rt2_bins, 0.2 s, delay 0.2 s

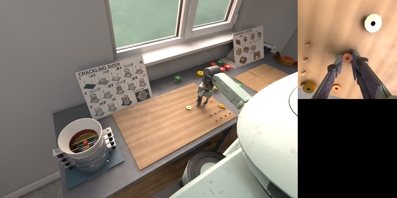R 626 -431 29, 0 0 -100, 95 32 0, 21. Base. Camera 180 211 736, 64 -35 -69, -48 -88 0

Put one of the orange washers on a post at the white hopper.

0 128 133 140 128 128 128 230 128 128 128
